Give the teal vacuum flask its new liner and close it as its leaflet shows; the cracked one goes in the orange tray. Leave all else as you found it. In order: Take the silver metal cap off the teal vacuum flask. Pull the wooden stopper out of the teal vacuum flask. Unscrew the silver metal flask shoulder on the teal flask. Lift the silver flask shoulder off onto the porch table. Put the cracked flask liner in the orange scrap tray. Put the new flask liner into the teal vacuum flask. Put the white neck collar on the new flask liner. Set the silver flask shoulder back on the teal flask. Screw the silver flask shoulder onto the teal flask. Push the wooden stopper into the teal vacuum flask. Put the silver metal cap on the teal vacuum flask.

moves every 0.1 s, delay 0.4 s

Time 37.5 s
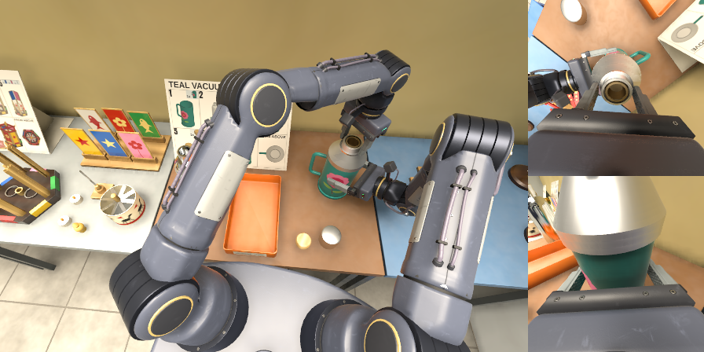C558 R556678366427527563566500576103e580586316 L558645364500600500464500593062e490572326 E513558

L499500499500535500460
L499499499500513500460
hold
L499499499500500500460
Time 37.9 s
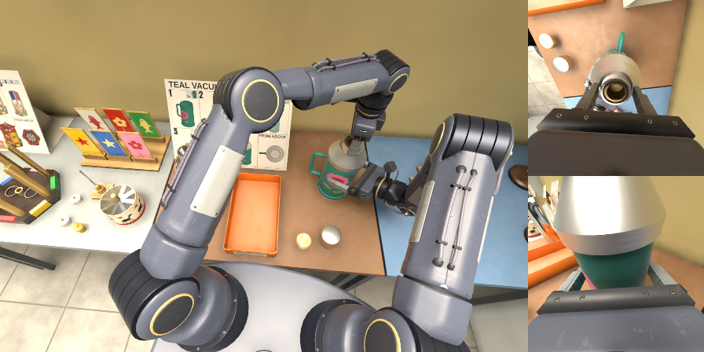C558 R556678366427527563566500576103e580586316 L558645364500600500549500587062e488574329 E513558

L499499500500500500490
L499499500500496500490
L499499500500475500490
L499499499500452500500e503499497
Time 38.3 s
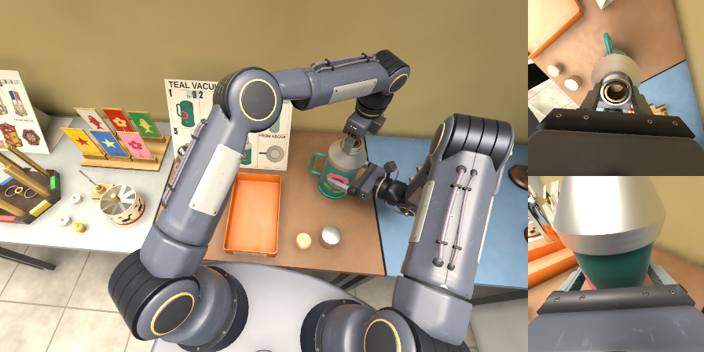C558 R556678366427527563566500575103e580586316 L558645364500600500567500575052e488574329 E513558

L499499499500441500500
L499498499500439500500
L499498499500440500500
L499498499500440500500
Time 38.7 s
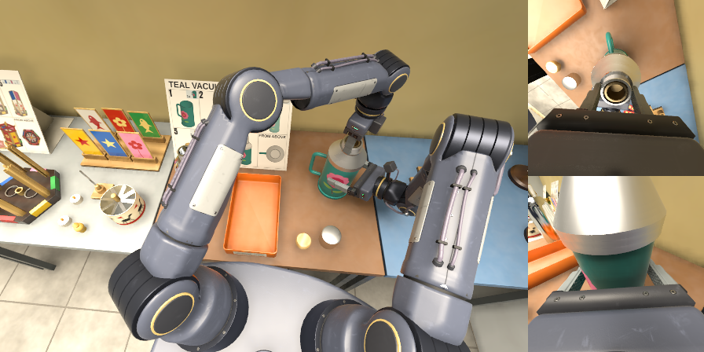C558 R556678366427527563566500575103e580586316 L558645364500600500547500588052e489574328 E513558

L499498499500441500500
L499498499500440500500
L499499499500440500500
L500498499500440500500
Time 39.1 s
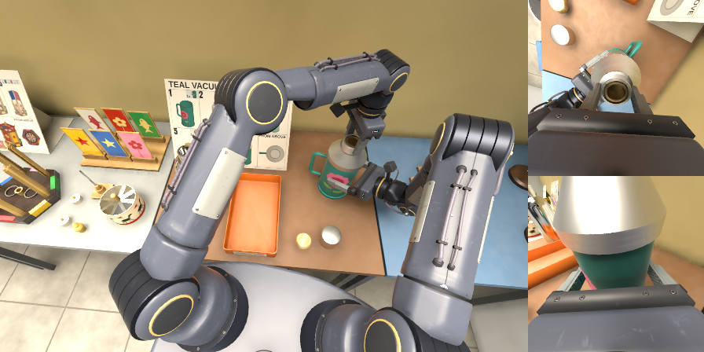C558 R556677366427527563566500575103e580586316 L558645364500600500471500596052e490572326 E513558

L500498499500440500500
L500499498500441500500e506499495
L499499499500440500500
L499499499500441500500
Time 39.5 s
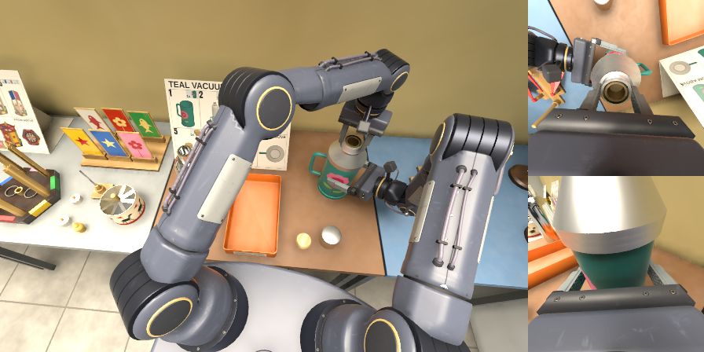C558 R556677366427527563566500576103e580586316 L558645364500600500408500538052e493569322 E513558

L500499499500441500500
L500499498500441500500
L500499499500439500500
L499499499500444500510
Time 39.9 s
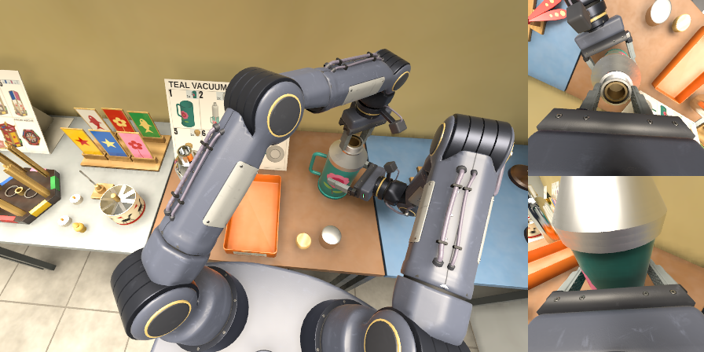C558 R556677366427527563565500576103e580586316 L558645364500600500412500453052e496568319 E513558

L500499499500464500500
hold
hold
hold
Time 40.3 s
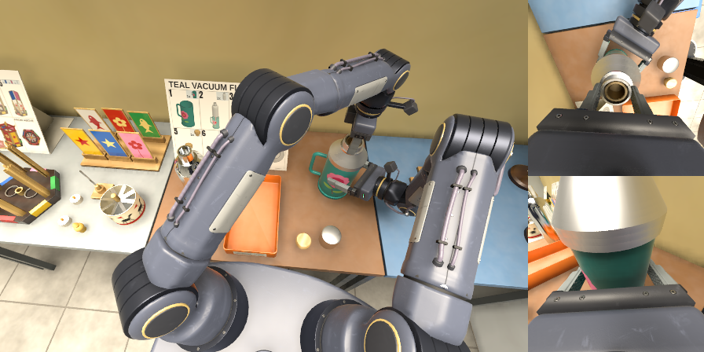C558 R556677366427527563566501576103e580586316 L558645364500600500480500402052e499567316 E513558

hold
hold
L498499499
L498499499500513500500
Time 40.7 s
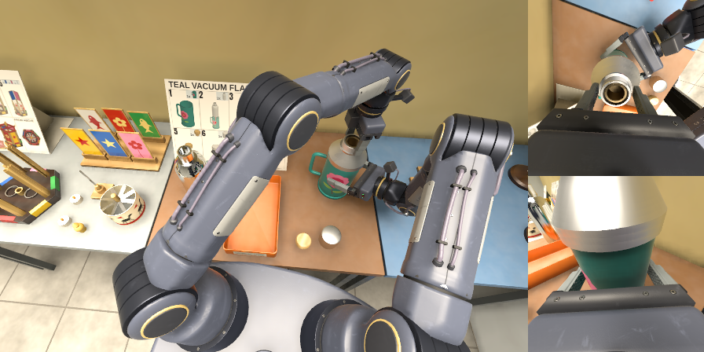C558 R556678366427527563565500576103e580586316 L558644364500600500512500401062e500567314 E513558

L498499499500536500500
L498499499501554500500
L499499499500559500500
L499499500500559500500
L499500500500560500500
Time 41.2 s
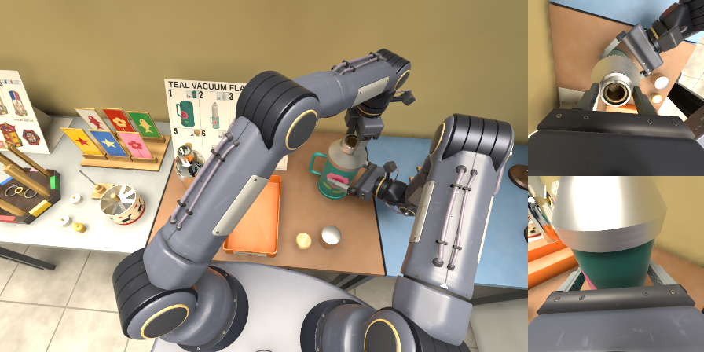C558 R556678366427527563566500576103e580586316 L558644364500600500497500400062e500567314 E513558

L498499499500560500500e491505512
L498499498500561500500
L498499499500559500500
L499500499500560500500
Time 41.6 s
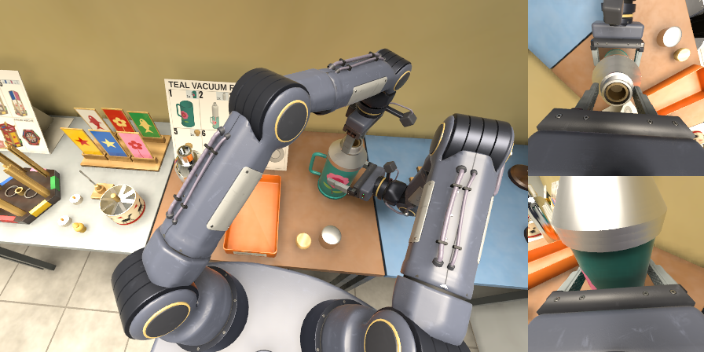C558 R556678366427527563566500576103e580586316 L558644364500600500416500446062e496568318 E513558

L499500499500560500500
L499499499500560500500
L499499499500560500500
L499499500500559500500
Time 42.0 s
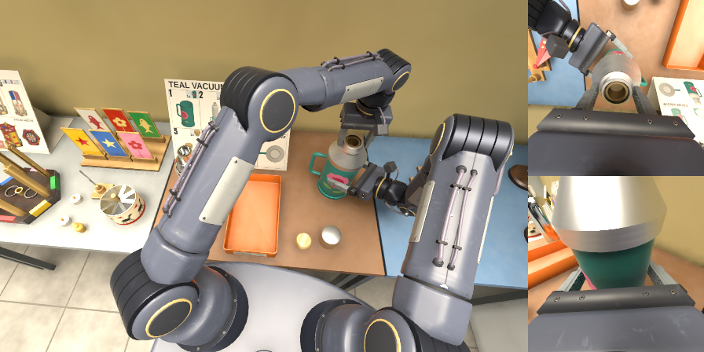C558 R556678366427527563565500576103e580586316 L558644364500600500405500531062e493569322 E513558

L498500500500560500500
L498499499500559500500
L499499498500559500500
L499499498500560500500
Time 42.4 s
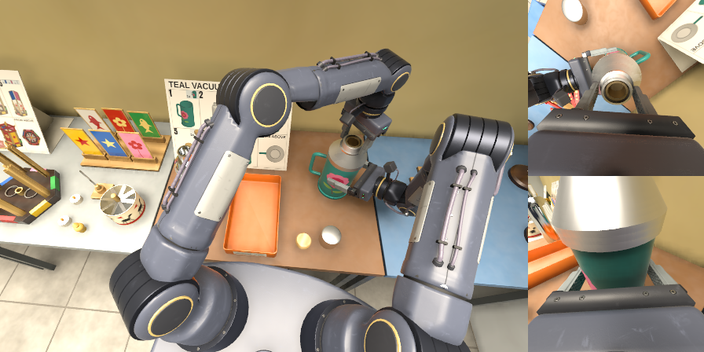C558 R556678366427527563565500576103e580586316 L558644364500600500455500589062e491571325 E513558

L499500499500546500460
L498500500500524500460e498507505
L499499499500506500460
hold
